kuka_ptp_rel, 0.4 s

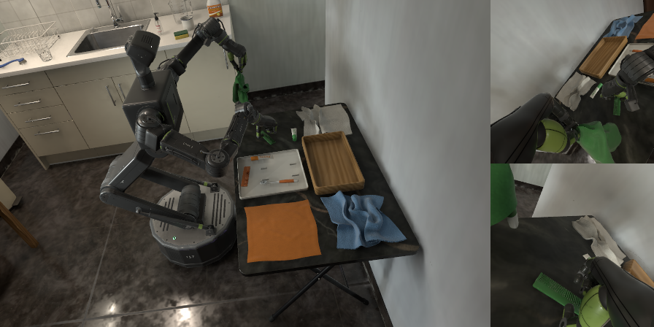R joints 67 27 -72 104 47 -74 44, 507 -17 19, 0 0 -100, 88 48 0, 22, tips 16 21 106, 16 73 107, 7 43 74, -10 40 66, -22 39 60. L joints 115 49 -74 117 93 -90 51, 410 141 295, -1 1 -100, -94 33 1, 0, tips 15 -43 124, 17 -57 127, 4 -42 123, -12 -47 122, -28 -49 109. Torso joints 259. Base. Camera 547 -1335 1029, -10 74 -66, 99 0 -15

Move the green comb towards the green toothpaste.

R: PTP_REL {A1 -1.30, A2 -0.03, A3 -0.58, A4 -0.42, A5 -1.38, A6 1.15, A7 0.09}
R: GRIP(22.9)
